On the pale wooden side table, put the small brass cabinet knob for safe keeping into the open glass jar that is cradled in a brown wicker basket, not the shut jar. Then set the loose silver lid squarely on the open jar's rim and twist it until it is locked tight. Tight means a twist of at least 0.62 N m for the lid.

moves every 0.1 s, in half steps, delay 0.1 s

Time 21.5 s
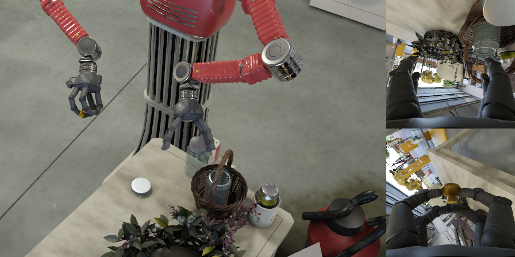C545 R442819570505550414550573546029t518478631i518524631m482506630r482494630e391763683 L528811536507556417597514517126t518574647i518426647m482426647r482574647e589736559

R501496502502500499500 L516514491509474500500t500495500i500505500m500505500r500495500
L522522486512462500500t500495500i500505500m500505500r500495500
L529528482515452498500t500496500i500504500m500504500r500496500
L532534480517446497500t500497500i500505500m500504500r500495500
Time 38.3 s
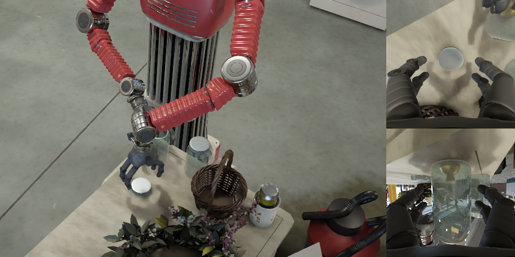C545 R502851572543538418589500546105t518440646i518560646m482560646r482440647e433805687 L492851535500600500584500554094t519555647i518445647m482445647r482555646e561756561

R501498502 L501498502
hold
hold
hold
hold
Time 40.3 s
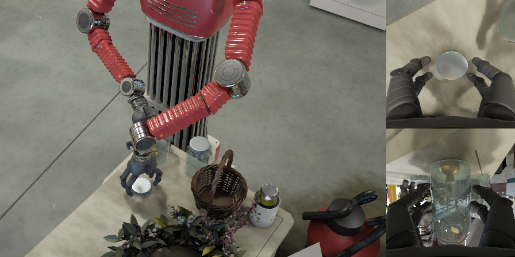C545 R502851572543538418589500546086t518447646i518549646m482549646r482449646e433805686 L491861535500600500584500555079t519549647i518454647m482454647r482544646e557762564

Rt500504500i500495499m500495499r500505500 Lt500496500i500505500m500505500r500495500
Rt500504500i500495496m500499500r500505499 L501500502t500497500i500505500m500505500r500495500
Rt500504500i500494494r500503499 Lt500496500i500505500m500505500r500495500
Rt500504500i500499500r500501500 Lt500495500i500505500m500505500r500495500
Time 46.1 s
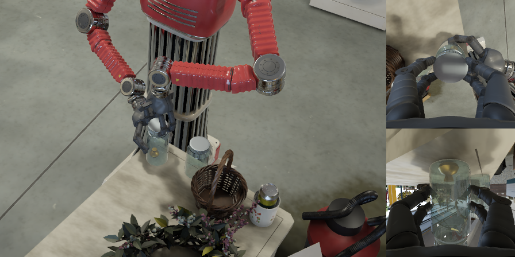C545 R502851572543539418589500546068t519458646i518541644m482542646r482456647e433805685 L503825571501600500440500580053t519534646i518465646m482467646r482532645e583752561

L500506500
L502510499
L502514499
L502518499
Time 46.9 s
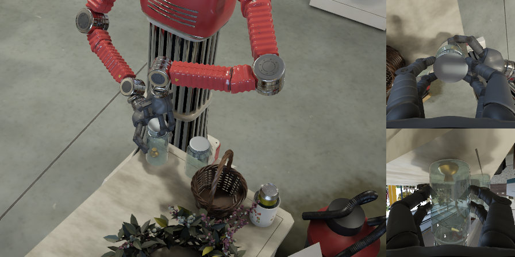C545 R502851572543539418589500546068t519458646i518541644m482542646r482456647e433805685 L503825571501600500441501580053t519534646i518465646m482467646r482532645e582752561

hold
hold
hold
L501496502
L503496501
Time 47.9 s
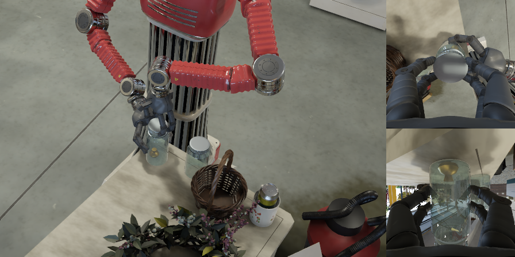C545 R502851572543539418589500546068t519458646i518541644m482542646r482456647e433805685 L503825571502600499441502580053t519534646i518465646m482467646r482532645e582752561

L502510499
L502514499
L500498500500500500500
L503498501499500498500
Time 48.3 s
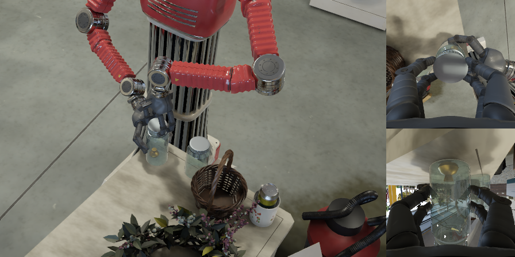C545 R502851572543539418589500546068t519458646i518541644m482542646r482456647e433805685 L503825571501600500441501581053t519534646i518465646m482467646r482532645e582753561

hold
L501498502
hold
hold
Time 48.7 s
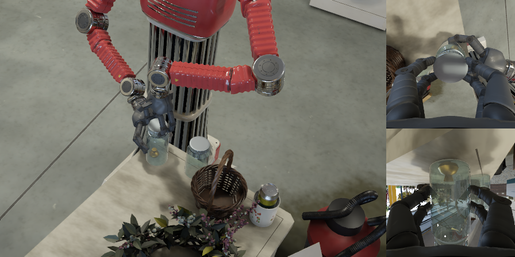C545 R502851572543539418589500546068t519458646i518541644m482542646r482456647e433805685 L503825571501600499441501580053t519534646i518465646m482467646r482532645e582753561

hold
L501500502
L501504502
L503506501
L500508500
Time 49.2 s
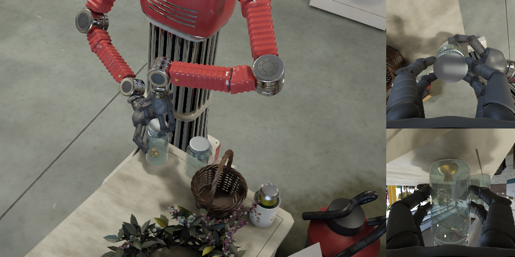C545 R502851572543539418589500546068t519458646i518541644m482542646r482456647e433805685 L503825571502600499441502581053t519534646i518465646m482467646r482532645e582753561

L500508500
L501508502
L501508502
L501512502
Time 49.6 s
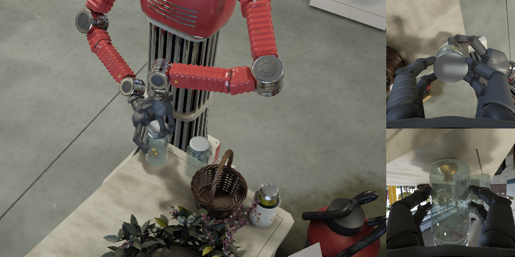C545 R502851572543539419589500546068t519458646i518541644m482542646r482456647e433804685 L503827571501600499441502580053t519534646i518465646m482467646r482532645e582754561

R500498500500500500500 L500498500500500500500
L501498502
hold
hold
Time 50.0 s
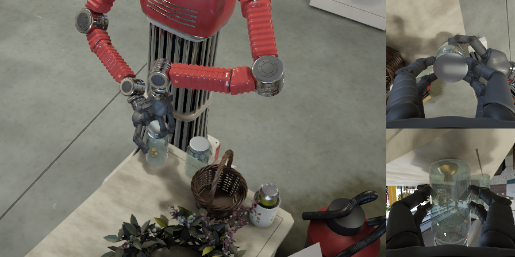C545 R502851571543540419589499546068t519458646i518541644m482542646r482456647e432804684 L503827571501600498441502580053t519534646i518465646m482467646r482532645e582754561

hold
Lt499465487i500550477r500452477
hold
L501500502502510499500
L501500502502524499500
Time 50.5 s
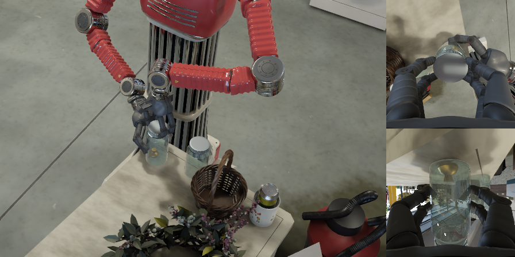C545 R502851572543540419589500546068t519458646i518541644m482542646r482457647e432804684 L503827571501600499441502581053t519534646i518465646m482467646r482532645e582754561

L503500501502544499500
L503502501502562499500
L502502499501574497500
L502500499501576497500
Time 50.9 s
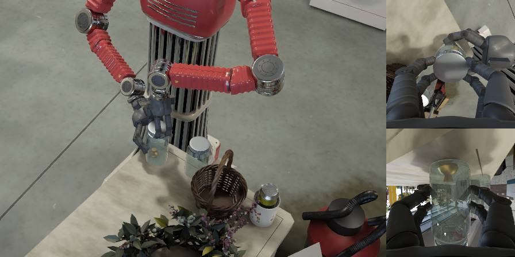C545 R502851572542540419589500546068t519458646i518541644m482542646r482456647e433804684 L503827570501600499474502597053t519534646i518465646m482467646r482532645e582753561

L502502499502576499500
L503502498502578499500
L503502498501576497500
L501500497501578497500
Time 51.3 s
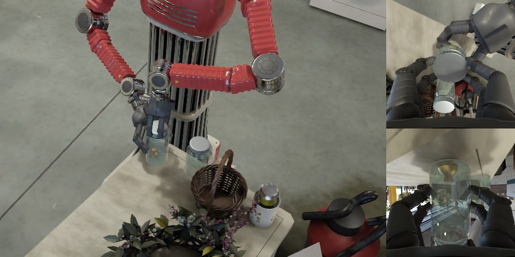C545 R502851571542540419589500546068t519458646i518541644m482542646r482457647e433804684 L503827570501600499529501596053t519534646i518465646m482467646r482532645e582751560

L501500497501578497500
L501502497501578497500
L501502497501578497500
L499500498502576499500
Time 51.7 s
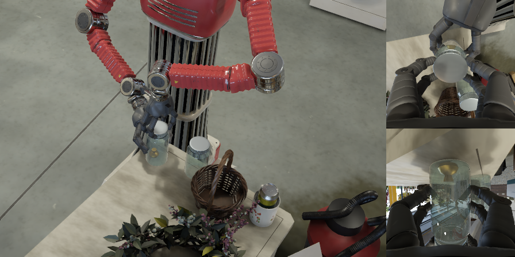C545 R502851571542540419589500546068t519458646i518541644m482542646r482456647e433804684 L503827570501600499576500565053t519534646i518465646m482467646r482532645e581749560

L499502498502578499500
L499502498501580497500
L499500498499578498500
L499502498499576498500
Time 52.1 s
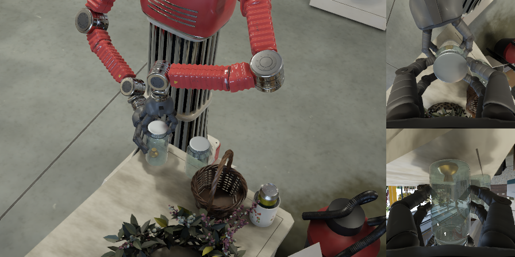C545 R502851571542540419589500546068t519458646i518541644m482542646r482456647e433804684 L503827569502600499599499514053t519534646i518465646m482467646r482532645e580748559

L499502498499578498500
L499500498501578497500
L497502499502576499500
L497502499500576500500
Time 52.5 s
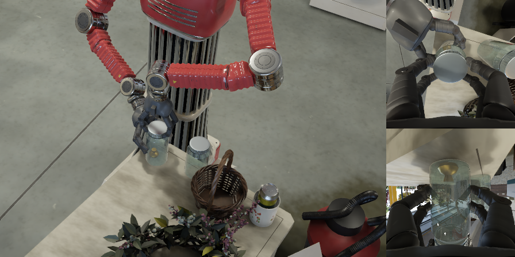C545 R502851571542540419589499546068t519458646i518541644m482542646r482456647e433804684 L502828569502600499591498458053t519534646i518465646m482467646r482532645e579746559

L500502500499578498500
L498500501499578498500
L497500499500576500500
L498500501500576500500
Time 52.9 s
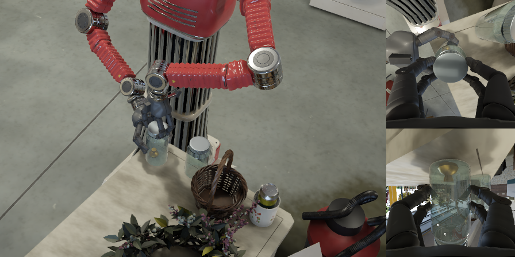C545 R502851571542540419589499546068t519458646i518541644m482542646r482456647e433804684 L502828570502600499555498416053t519534646i518465646m482467646r482532645e578745558

L498502501500578500500
L498502501500580500500
L498500501500580500500
Ri501449479m501449482r501552480 L498500501500576500500
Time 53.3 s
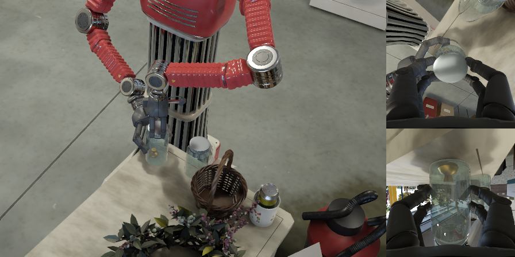C545 R502851571542540419589499546068t519458646i518541644m482542646r482456647e433804684 L502828570502600499501499400053t519534646i518465646m482467646r482532645e578743558

L499500503500574500500
L499500503500572500500
L499502503500564500500
L498500501500548500500
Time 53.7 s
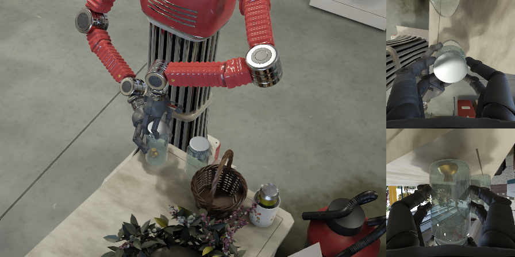C545 R502851571542540419589499546068t519458646i518541644m482542646r482456647e433804684 L502828570502600499451500413053t519534646i518465646m482467646r482532645e577741558

L498500501500534500500
hold
Ri501449479m501449482r501552481
Ri501449479m501449482r501552481
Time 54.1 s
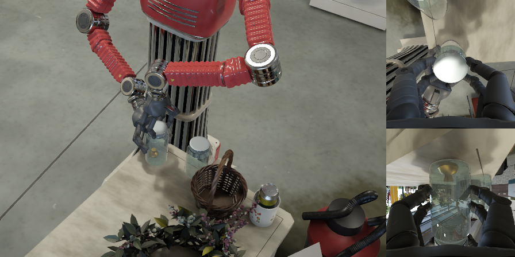C545 R502851571541540418589499545068t519458646i518541644m482542646r482456646e433805685 L502828571502600499436500423053t520534646i518465646m482467646r482532645e576741557

Ri501449479m501449482r501552481
Ri501449479m501449482r501552481 L501500502501508502500
Ri501449479m501449482r501552481 L501500502501516502500
Ri501449478m501449481r501552480 L501502502500522500500
Ri501449478m501449481r501552480 L501502502500524500500
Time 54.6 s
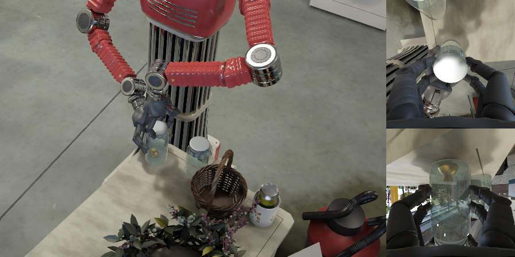C545 R502851571541540418589499545068t519458646i518541644m482542646r482456646e433805685 L502828571502600499433500425053t520534646i518465646m482467646r482532645e577741557

Ri501449478m501449481r501552480 L501502502500524500500
Ri501449479m501449482r501552481 L501500502500524500500
Ri501449479m501448482r501552481 L501502502500524500500
Ri501449479m501448482r501552481 L499502503500526500500
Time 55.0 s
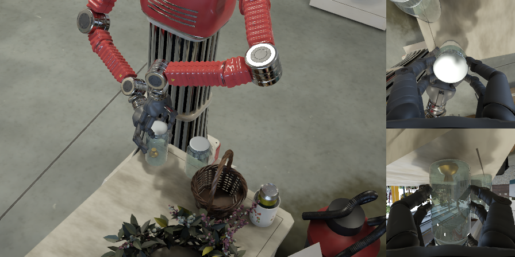C545 R502851571540540418590500544068t519458646i518541644m482542646r482457646e434805686 L502828571502600498424501435053t520534646i518465646m482467646r482532645e576740557

Rt499537490i501449478m501448481r501552480 L501500502502524499500
Ri501449478m501448481r501552481 L501500502503520501500
Ri501449478m501448481r501552481 L501502502501516502500
Ri501449478m501448481r501552481 L501502502500516500500
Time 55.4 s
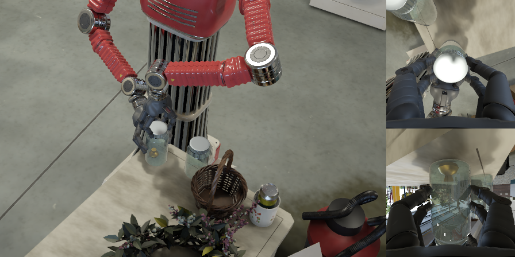C545 R502851571540540417590499543068t518458646i518541644m482543646r482457646e434806686 L502828571502600499418501443053t520534646i518465646m482468646r482532645e576740557

Ri501449478m501448481r501552481 L499502503500514500500
Ri501449478m501448481r501552481 L499500503500514500500
Ri501449478m501448481r501552481 L501502502500516500500
Ri501449478m501448481r501552481 L501502502500516500500
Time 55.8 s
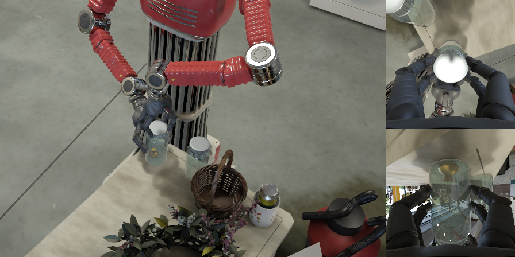C545 R502851571540540417590499543068t518458646i518541644m482543646r482457646e435806686 L502828571502600498415501447053t520534646i518465646m482468646r482532645e576740557

Ri501449478m501448481r501552481 L501500502502516499500
Ri501449478m501448481r501552481 L501500502502516499500
Ri501449478m501448481r501552481 L501502502500516500500
Ri501449478m501448481r501552481 L501502502500516500500
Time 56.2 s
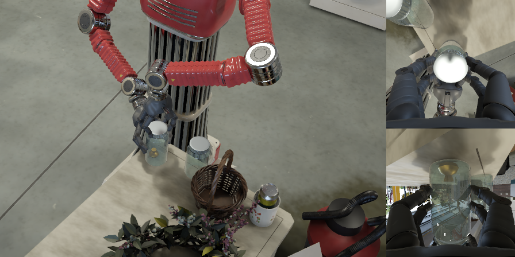C545 R502851571540540417590499543068t518458646i518541644m482542646r482457646e435806686 L502828571502600499413501451053t520534646i518465646m482468646r482532645e576740557

Ri501449478m501448481r501552481 L501502502500516500500i501550477m501548476r501452476
Rt500537491i501449478m501448481r501552481 L499500503500516500500
Ri501449478m501448481r501552481 L501500502500516500500
Ri501449478m501448481r501552481 L501502502502516499500
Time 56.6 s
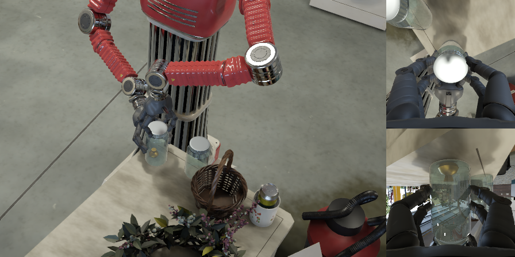C545 R502851571539540417591499543068t518458646i518541644m482543646r482457646e435806686 L502828571502600498411501455052t521533646i518465646m482468646r482532645e576740557

R500498500500500500500i501449478m501448481r501552481 L501498502500500500500i501550477m501548476r501452476
Ri501449478m501448481r501552481 Li501550477m501548476r501452476
Ri501449478m501448481r501552481 L501498502i501550477m501548476r501452476
Ri501449478m501448481r501552481 Li501550477m501548476r501452476
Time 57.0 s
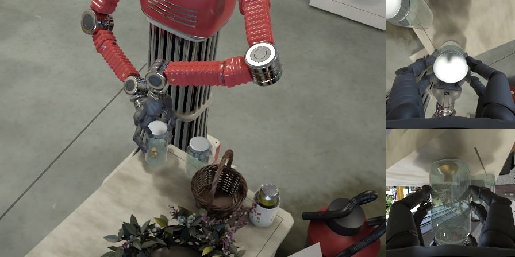C545 R502851571536540416592500540068t519458646i518542644m482543646r482457646e437807688 L502828571502600498412501453053t520534646i518465646m482468646r482532645e576740557

Ri501449478m501448481r501552481 Li501550477m501548476r501452476
Rt500530494i501457485m501456487r501543487 Lt498472491i501542484m501541483r501460483
Rt500512499i500482497m501482498r501518498 Lt499489498i501517497m501517496r501483496
R501500502t500500501i500500501m500500501r500500501 L501500502t500501500i500500501m500500501r500500501
Rt500499501i500500501
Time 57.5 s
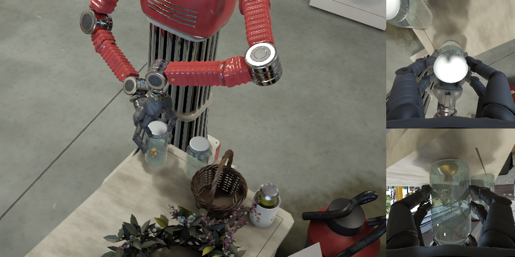C545 R502851571537540416591500540068t519458646i518542644m482543646r482457646e436807687 L502828571502600498411501454053t521534646i518465646m482467646r482532645e576740557

Rt500499501i500500502m500501500r500499500 L501500502t500501500i500500499m500499500r500500499
Ri500500502 L500490500500502500500i500500499r500500499
Rt500498500i500501501m500502499r500499499 L500478500500498500500t500502500i500499500m500498500r500501500
R495492512t500494500i500507501m500506500r500495500 L500468500500488500500t499506500i500495500m500493499r500507500
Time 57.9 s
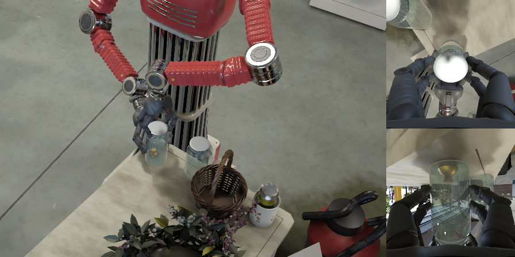C545 R502851571539540417591500542074t519455647i518545646m482546647r482454647e436806687 L502827571502600498411501455059t521537646i518462646m482465647r482534645e576740557

R489484525t500489500i500511500m500511500r500489500 L501464502501476502500t498511500i500491500m500489500r500512501
R482476538t500488500i500513500m500511500r500487500 L499468503501452502500t498512501i500489500m500488500r500513501
R478472547t500489500i500512500m500511500r500488500 L501478502501430502500t499511500i500489500m500488500r500513500
R476468555t500492500i500509500m500508500r500492500 L501486502501412502500t499510500i500489500m500489500r500511500
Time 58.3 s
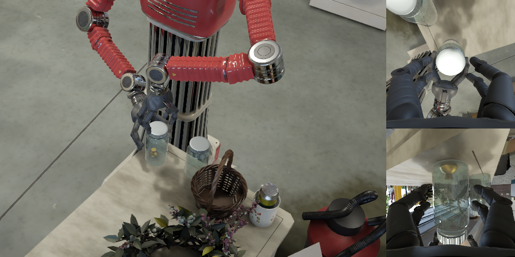C545 R499849576539540417591500542093t519445647i518554647m482555647r482445647e431806691 L502821571501600499421501438076t519546646i518454647m482455647r482544646e578737557

R475464558 L501490502499402503500t500510500i500489500m500488500r500512500e505504502
R474456560 L501492502499400503500t500511500i500488500m500488500r500512500e510504501
R472450561 L504494503499402507500i500492500e518510504
R472446561 L509500504498412517500
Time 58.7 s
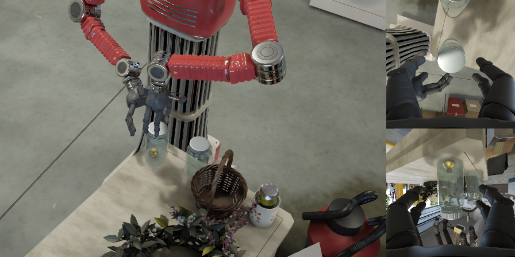C545 R494841588539540417591499542109t519438647i518563647m482562647r482437647e422803701 L502819571500600500479500402102t519559647i518441647m482442647r482558647e580738557

R475446558 L513504507494426526500
R481456545 L520510512487448539500
R486468533 L522516515482464549500
R493478520 L525516516480476550500
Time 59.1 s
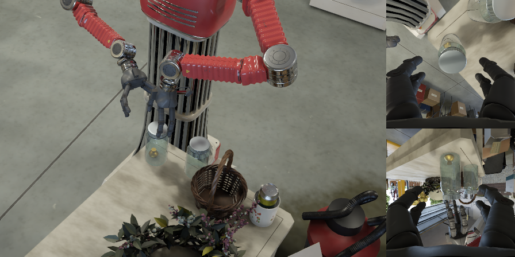C545 R488831600539540417591500542110t519437647i518563647m482562647r482437647e414797712 L504820572483598491533497406110t519563646i518437647m482437647r482563646e592743560

R496488509 L522514515481482547500
L519512514480484543500
L518514513481486540500
L518512511482488538500
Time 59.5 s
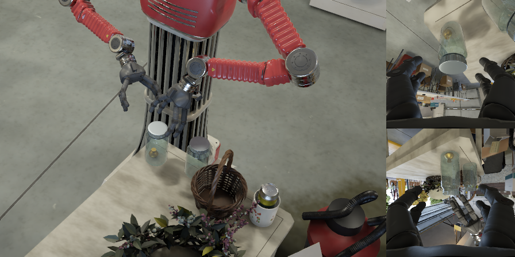C545 R487828602539540417591499542110t519437647i518563647m482562647r482437647e412796714 L507824574454584473548498412110t519563646i518437647m482437647r482563646e610750569

L512508509486492528500
hold
hold
hold
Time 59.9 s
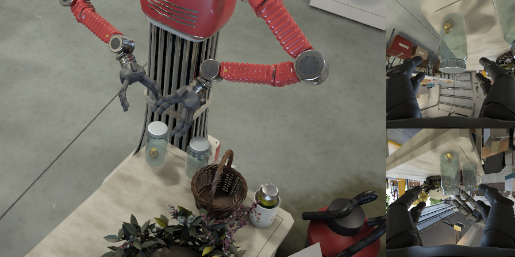C545 R487828602539540417591500542110t519437647i518563647m482562647r482437647e412796714 L510826576440571462554500416110t519563646i518437647m482437647r482563646e618755576

hold
R501498502 L500498500t500498500r500499500
L498506497t500495500i500503500m500504500r500496500
L494514494t500494500i500505500m500505500r500495500
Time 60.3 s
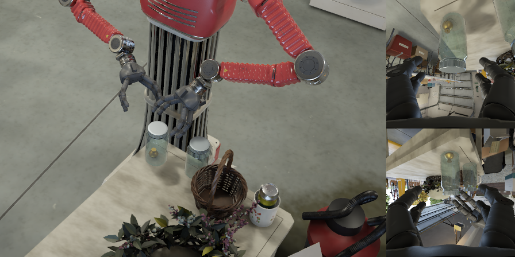C545 R487829602539540417591499542110t519437647i518563647m482562647r482437647e412796714 L510826576440571462554500416110t519563646i518437647m482437647r482563646e618755576

L491522491r500495500
L488528491i500505500m500505500r500494500
L487532489498498501500t500499500i500505500m500505500r500494500
L486534487t500498500i500505500m500505500r500494500e476518493
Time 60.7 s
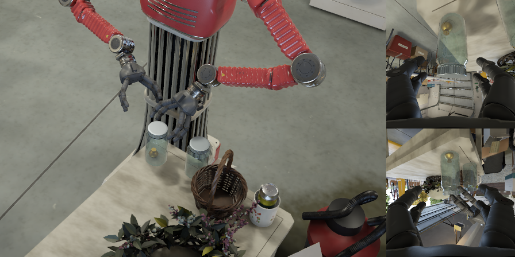C545 R487829602539540417591499542110t519437647i518563647m482562647r482437647e412796714 L508830574440571462554500416100t519557646i518442647m482442647r482557646e616757575

L486532487500498500500t500497500i500505500m500505500r500494500
L487530489t500497500i500505500m500505500r500494500
L491526491t500496500i500505500m500505500r500494500
L493518492t500496500i500505500m500505500r500494500
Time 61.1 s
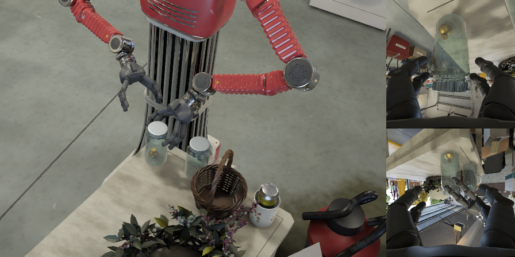C545 R487829602539540417591499542110t519437647i518563647m482562647r482437647e412796714 L505838571441571461555500416091t519555646i518448647m482448647r482550646e611761574

Lt500496500i500505500m500505500r500495500
L498500501t500496500i500505500m500505500r500495500
Lt500496500i500505500m500505500r500495500
Lt500496500i500505500m500505500r500495500
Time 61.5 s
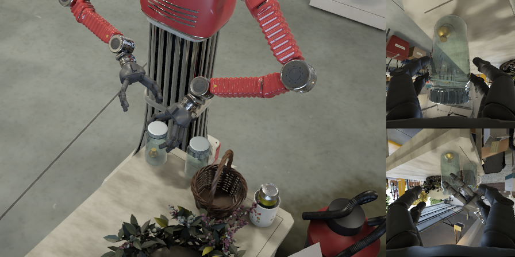C545 R487829602539540417591499542110t519437647i518563647m482562647r482437647e412796714 L503841570441571461555500416081t519550646i518453647m482454647r482544646e610763574

Lt500496500i500505500m500501500r500500501
Lt500496500i500499500m500499500
Lt500495500i500499500
Lt500495500r500500499
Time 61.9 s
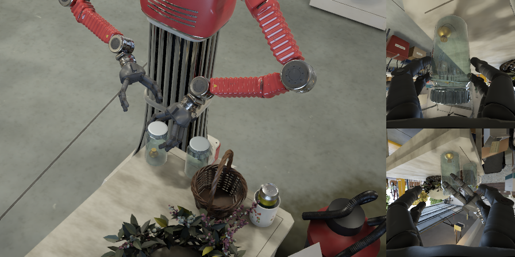C545 R487829602539540417591499542110t519437647i518563647m482562647r482437647e412796714 L503841570441571461555500416073t519545646i518456647m482455647r482545647e610763574

Lt500497500i500506500m500506500r500496499
Lt500491500i500516499m500516499r500486499
Lt500485498i500526496m500525497r500477497
Lt500483498i500526496m500526496r500475496
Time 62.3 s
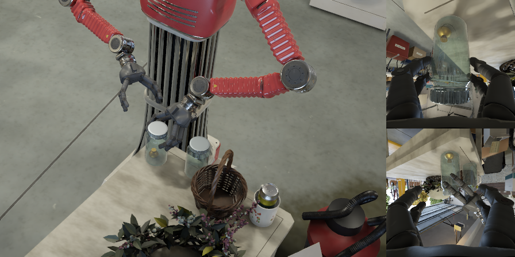C545 R487829602539540417591499542110t519437647i518563647m482562647r482437647e412796714 L503841570441571461555500416070t519543647i518457647m482456647r482543647e610763574

Lr500476496
hold
Lm500524496
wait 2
L502484499500496500500
L502470495500492500500
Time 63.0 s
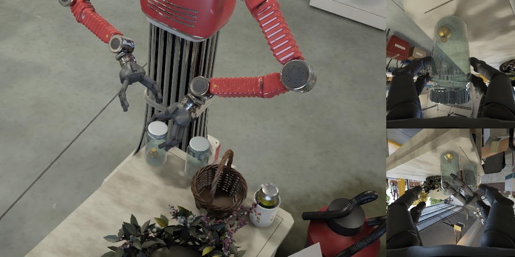C545 R487829602539540417591499542110t519437647i518563647m482562647r482437647e412796714 L503841570441571461555500416069t519542646i518458647m482457647r482542647e610763574

L502454483498482501500
L506448474497468499500
L506448462497454499500
L506452453499444498500
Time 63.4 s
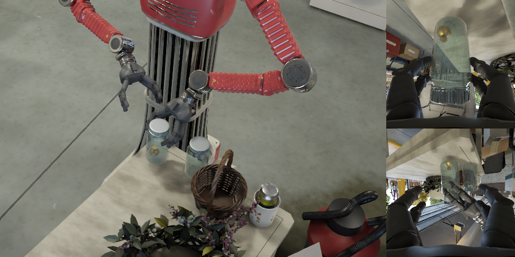C545 R487829602539540417591499542110t519437647i518563647m482562647r482437647e412796714 L505833566447571453566499425069t519542646i518458647m482457647r482542647e609762573

L509452447499436498500
L512452448497434499500e443516484
L520454450497434499500e444512486
L528454452497434499500e449510487
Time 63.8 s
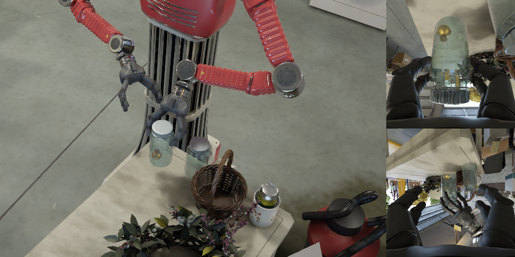C545 R487829602539540417591499542110t519437647i518563647m482562647r482437647e412796714 L507823555473571434592498460069t519542646i518458647m482457647r482542647e600765570

L535454455497434499500
L541454459497436499500
L541456463497440499500
L539462467497446499500e471484484
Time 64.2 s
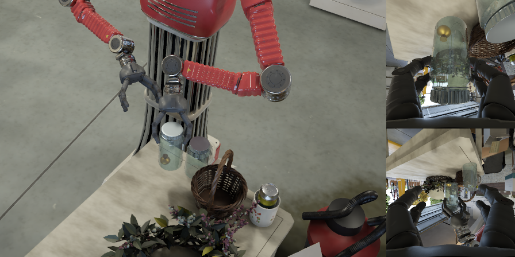C545 R487829602539540417591499542110t519437647i518563647m482562647r482437647e412796714 L516814545508570429600497508069t519542646i518458647m482457647r482542647e591767568

L533466473499454498500e467440466
L528470475499460498500e469412458
L521478484497474499500e480436472
Le492476491
